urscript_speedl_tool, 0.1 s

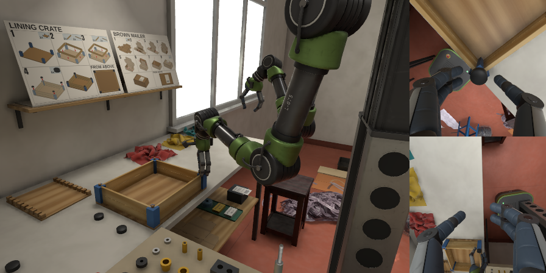R 240 265 1319, -7 100 4, 87 8 -49, 44, tips 0 -31 146, 12 30 146, -12 30 146. L 1 461 984, 1 100 -6, -23 7 97, 56, tips 0 38 145, 12 -34 146, -12 -35 146. Base. Camera 553, 1 31 95, 100 -2 0

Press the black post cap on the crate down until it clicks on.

speedl(in_tool([0.000, 0.000, 0.000, 0.00, 0.00, 0.00]), a=5) # right
rq_move(166) # right
set_thumb([0.000, 0.000, 0.000]) # right
set_index([0.000, 0.000, 0.000]) # right
set_middle([0.000, 0.000, 0.000]) # right
speedl(in_tool([-0.005, 0.001, -0.012, 0.00, 0.00, 0.00]), a=5) # left
rq_move(138) # left
set_thumb([0.000, 0.000, 0.000]) # left
set_index([0.000, 0.000, 0.000]) # left
set_middle([0.000, 0.000, 0.000]) # left
set_base([0.000, 0.000, 0.00])
